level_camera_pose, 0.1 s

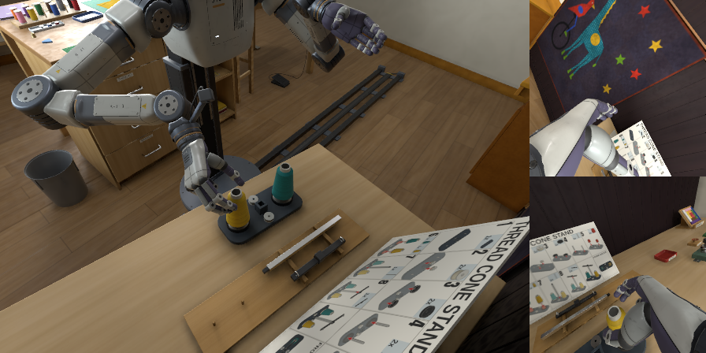R -55 475 399, 74 65 -17, -22 -1 -98, 58, tips 15 10 124, 24 83 126, 6 83 125, -10 41 64, -22 39 59. L 225 253 708, -4 2 -100, -97 -22 4, 96, tips 15 12 123, 21 -106 124, 4 -106 125, -13 -107 122, -28 -104 102. Base. Camera 601, 2 73 69, 100 -2 0
R486619350574565483478499402058t500500500i500500500m500500500r500500500l500500500 L556563427496502400403478504096t500500500i500500500m500500500r500500500l500500500 B500500500

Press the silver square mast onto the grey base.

R486619350574565483479499402057t500501500r500499502
